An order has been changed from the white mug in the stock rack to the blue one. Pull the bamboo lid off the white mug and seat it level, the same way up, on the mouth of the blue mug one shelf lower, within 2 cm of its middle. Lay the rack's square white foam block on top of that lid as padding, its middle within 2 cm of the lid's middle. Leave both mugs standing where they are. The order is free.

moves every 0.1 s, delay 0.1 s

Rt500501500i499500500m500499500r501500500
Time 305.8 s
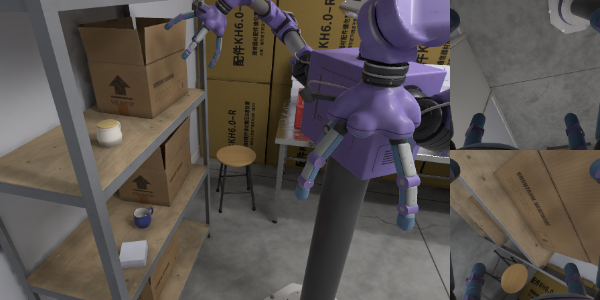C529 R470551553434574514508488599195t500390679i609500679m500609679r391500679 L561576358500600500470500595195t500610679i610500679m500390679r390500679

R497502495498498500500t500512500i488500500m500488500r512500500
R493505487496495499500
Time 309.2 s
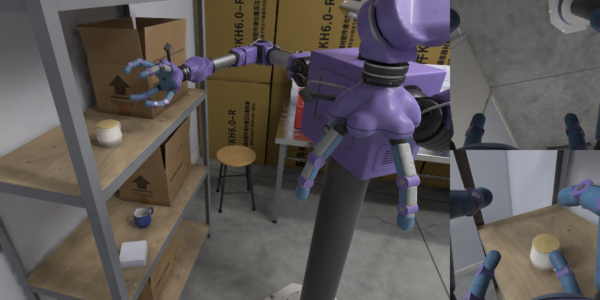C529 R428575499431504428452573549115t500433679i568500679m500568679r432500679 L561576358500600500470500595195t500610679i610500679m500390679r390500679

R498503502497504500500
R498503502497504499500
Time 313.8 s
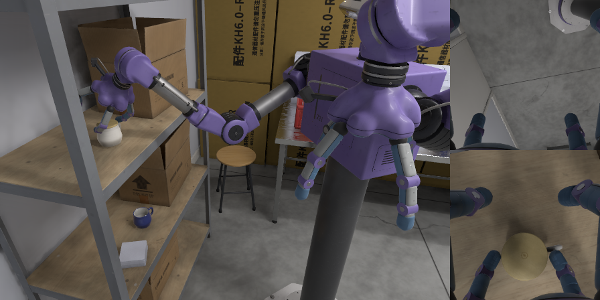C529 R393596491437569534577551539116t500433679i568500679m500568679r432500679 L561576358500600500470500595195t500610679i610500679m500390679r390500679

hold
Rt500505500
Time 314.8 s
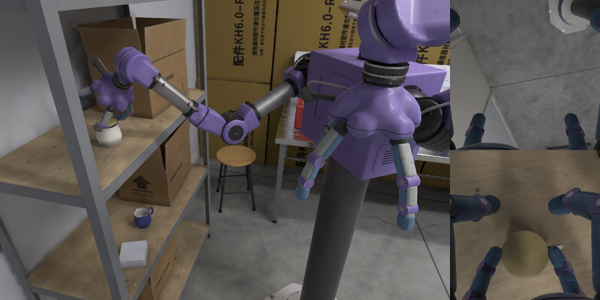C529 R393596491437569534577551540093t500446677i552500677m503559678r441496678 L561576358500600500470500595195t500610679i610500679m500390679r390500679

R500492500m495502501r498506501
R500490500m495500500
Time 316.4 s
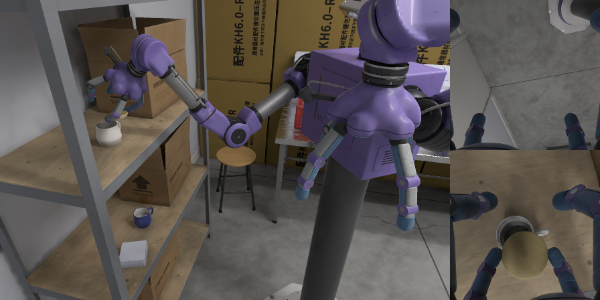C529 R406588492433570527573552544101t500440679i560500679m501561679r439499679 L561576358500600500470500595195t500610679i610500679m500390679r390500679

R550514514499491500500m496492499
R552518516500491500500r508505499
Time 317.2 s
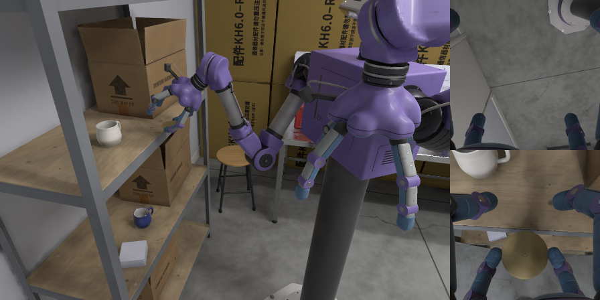C529 R449606505429569513562552559100t500440679i560500679m501560679r439499679 L561576358500600500470500595195t500610679i610500679m500390679r390500679

R530554507498503492500m493492499
R523558504497504492500r509507498
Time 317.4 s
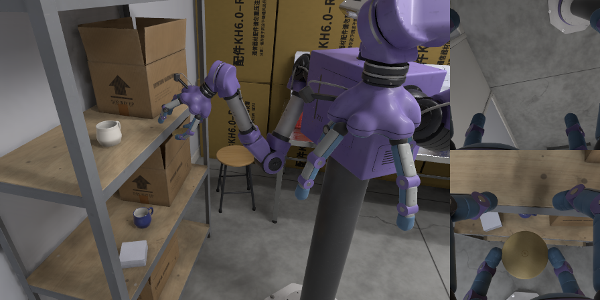C529 R457617508432572513564550558100t500440679i560500679m501560679r439499679 L561576358500600500470500595195t500610679i610500679m500390679r390500679

R515560502497505494500
R509560501498505495500
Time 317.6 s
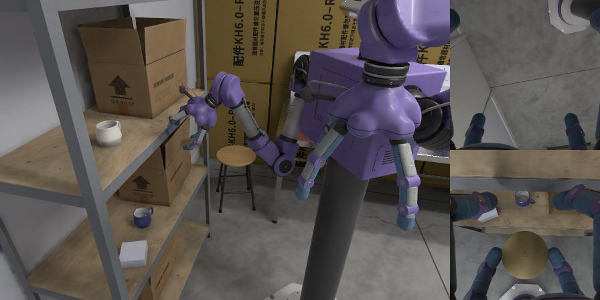C529 R462629509437576513569548555101t500440679i560500679m501561679r439499679 L561576358500600500470500595195t500610679i610500679m500390679r390500679

R502557500499505497500m493490498r510507498
R497553501500505500500
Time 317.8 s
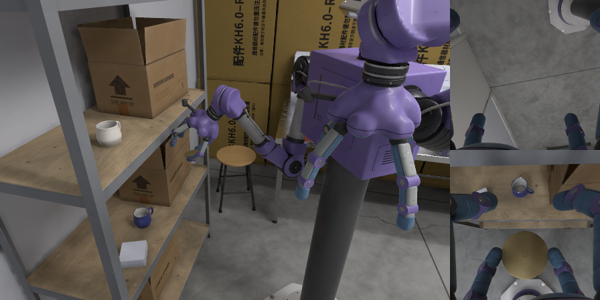C529 R464642509440579514572546551101t500440679i560500679m501561679r440499679 L561576358500600500470500595195t500610679i610500679m500390679r390500679

R492549501501504502500
R488547501502503504500m492490498
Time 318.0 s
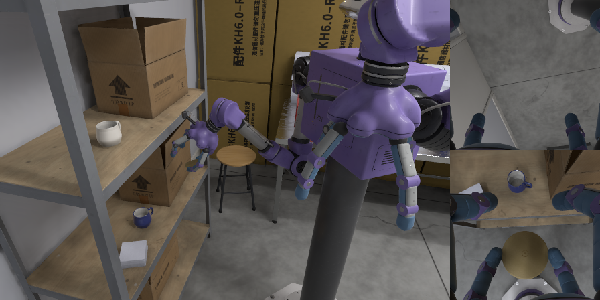C529 R464654510441579517575546548101t500440679i560500679m501561679r440499679 L561576358500600500470500595195t500610679i610500679m500390679r390500679

R482547502502502505500r510508498
R477547501503501506500m492489498
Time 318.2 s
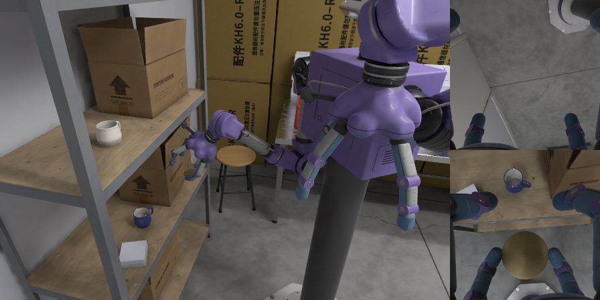C529 R461664510440577519575547547101t500440679i560500679m501561679r440499679 L561576358500600500470500595195t500610679i610500679m500390679r390500679

R472547499503501506500
R468548497503500506500
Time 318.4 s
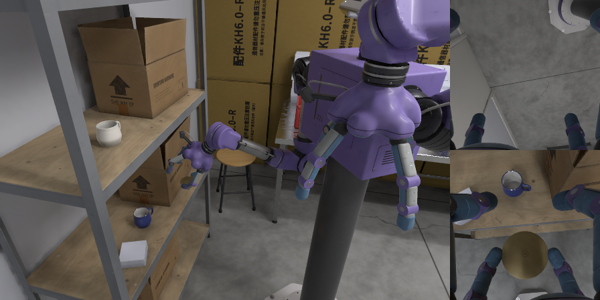C529 R456674510437575521574548547101t500440679i560500679m501561679r440499679 L561576358500600500470500595195t500610679i610500679m500390679r390500679

R464547495502499505500
R461546495502498504500m492488498
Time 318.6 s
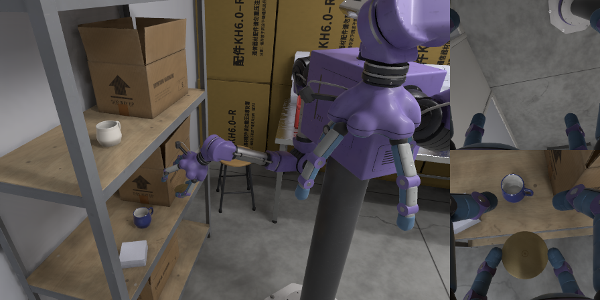C529 R449685510435572524572550548101t500440679i560500679m501561679r440499679 L561576358500600500470500595195t500610679i610500679m500390679r390500679

R457543497r511509498
R454541499
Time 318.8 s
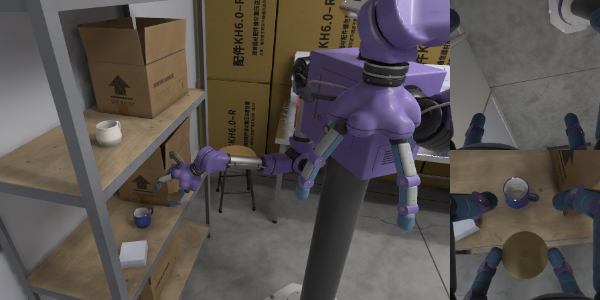C529 R441695509433570524571551549101t500440679i560500679m501561679r440499679 L561576358500600500470500595195t500610679i610500679m500390679r390500679

R452534505500499501500m491488498
R453526509
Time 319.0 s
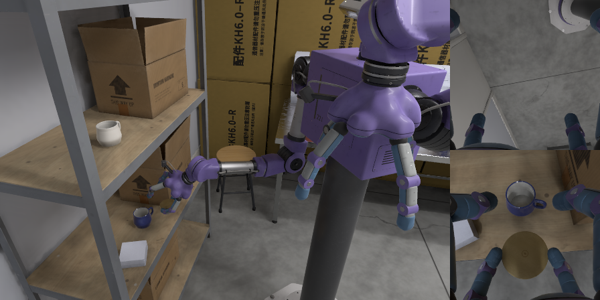C529 R431704508432569524570551550101t500440679i560500679m501561679r439499679 L561576358500600500470500595195t500610679i610500679m500390679r390500679

R460515512500500500500m491487498r511509497
R470506511r512509497
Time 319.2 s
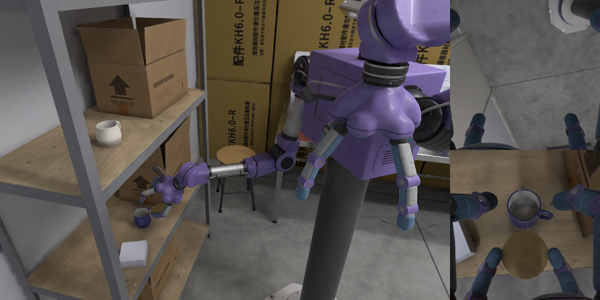C529 R421711510432569524570551550101t500440679i560500679m500561679r439499679 L561576358500600500470500595195t500610679i610500679m500390679r390500679

R483500506
hold
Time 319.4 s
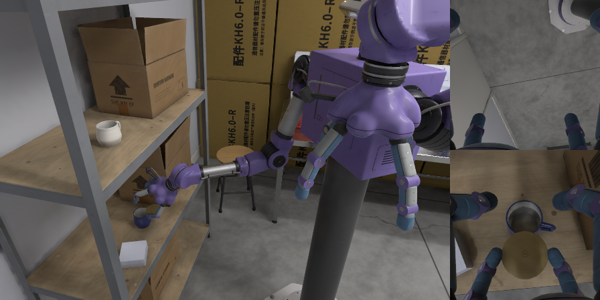C529 R415713513432569525570551550101t500440679i560500679m500561679r439499679 L561576358500600500470500595195t500610679i610500679m500390679r390500679

R499499500r512510497
Rm491486497
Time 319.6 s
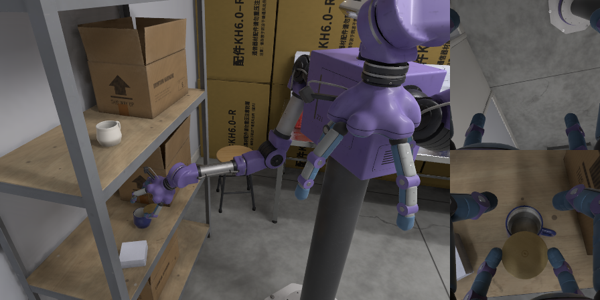C529 R413713513432569524570551550101t500440679i560500679m500561679r439499679 L561576358500600500470500595195t500610679i610500679m500390679r390500679

R498500501r513510497
R489502503
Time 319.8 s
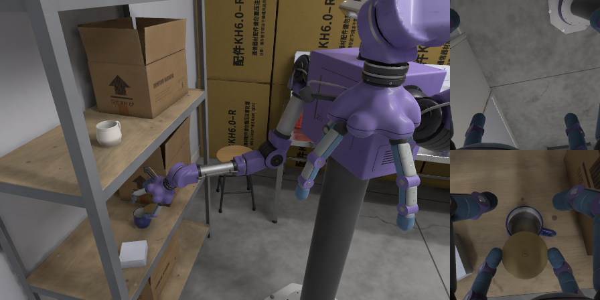C529 R413713513432569524570551550101t500440679i560500679m500561679r439500679 L561576358500600500470500595195t500610679i610500679m500390679r390500679

R478504506501500499500
R472507508
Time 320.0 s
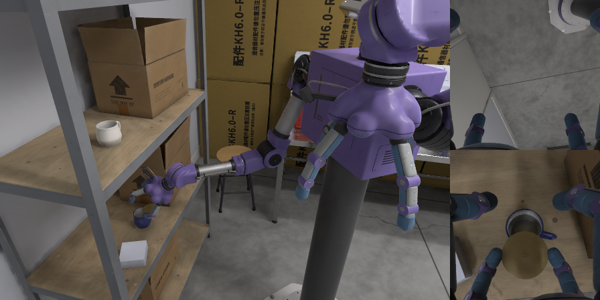C529 R410713514432569524570551550101t500440679i560500679m500561679r439500679 L561576358500600500470500595195t500610679i610500679m500390679r390500679

R473510509500500499500m491485497
R480511507r514510497
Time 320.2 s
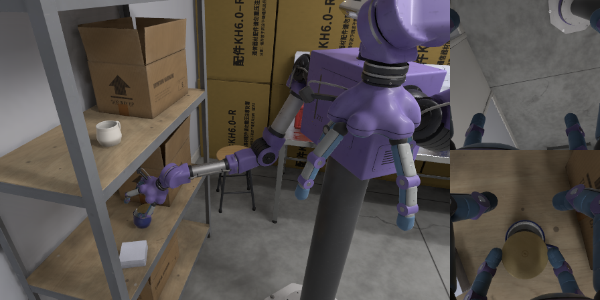C529 R404715516433570525571550550101t500440679i560500679m500561679r439500679 L561576358500600500470500595195t500610679i610500679m500390679r390500679

R488511504m491485496
R496510502500500500500
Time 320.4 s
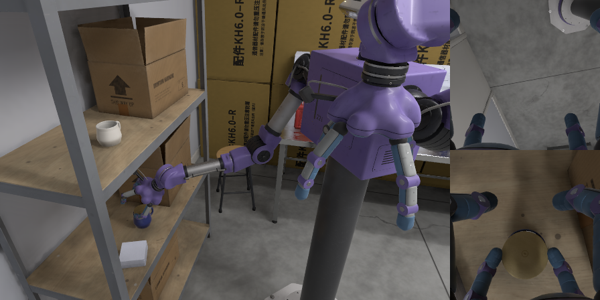C529 R400718517433570525571550550101t500440679i560500679m500561679r439500679 L561576358500600500470500595195t500610679i610500679m500390679r390500679

R499506501m490485496
R499504500r515510497
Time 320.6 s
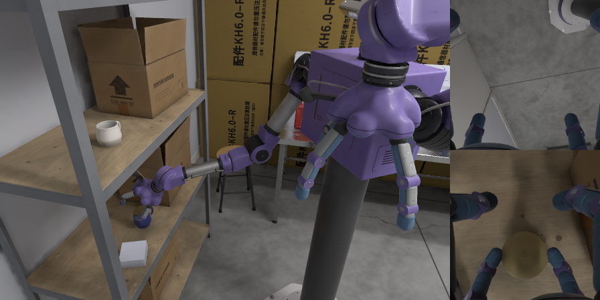C529 R399720518433570525571550550100t500440679i560500679m501560679r439499679 L561576358500600500470500595195t500610679i610500679m500390679r390500679

R499503500501500501500
R499502501501500502500r515511497
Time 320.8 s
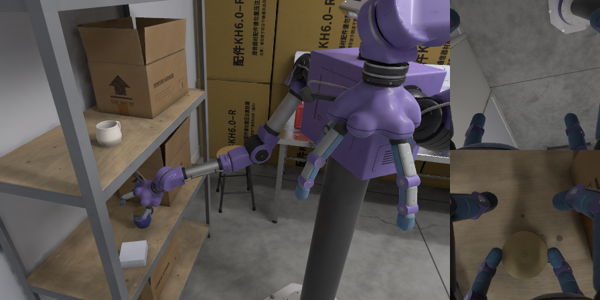C529 R399720518433570525571550550100t500440679i560500679m500560679r439499679 L561576358500600500470500595195t500610679i610500679m500390679r390500679

hold
R499502501501500502500r515511497
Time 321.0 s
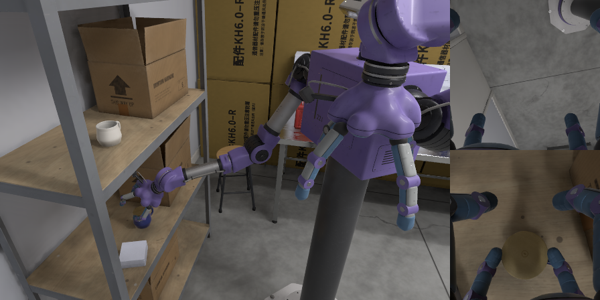C529 R399720518432569525570550550100t500440679i560500679m501560679r439499679 L561576358500600500470500595195t500610679i610500679m500390679r390500679

R499502501501500503500
R501502500501500503500m490485497
